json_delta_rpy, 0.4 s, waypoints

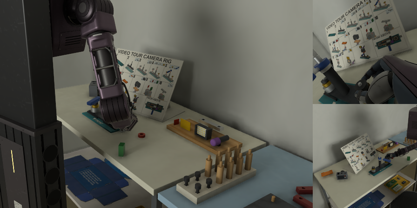R 335 -15 62, 9 93 -35, 100 -10 -1, 11, tips 12 23 104, 13 56 106, 5 38 53, -9 36 47, -19 35 43. Base. Camera -731 -972 636, 77 54 -34, 58 -81 3

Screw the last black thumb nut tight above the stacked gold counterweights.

{"arm": {"position": {"x": 0.5, "y": 1.2, "z": 0.1}, "rotation": {"roll": 0.0, "pitch": -0.1, "yaw": -0.4}, "grip": 0.18, "thumb": {"thumb_x": 0.0, "thumb_y": -3.6, "thumb_z": 0.0}, "index": {"index_x": 0.1, "index_y": 3.4, "index_z": 0.1}, "middle": {"middle_x": 0.0, "middle_y": 0.0, "middle_z": -0.1}, "ring": {"ring_x": -0.2, "ring_y": 0.3, "ring_z": 0.0}, "little": {"little_x": 0.3, "little_y": 0.0, "little_z": 0.0}}, "base": {"forward": 0.1, "left": 0.0, "turn_left": 0.0}}
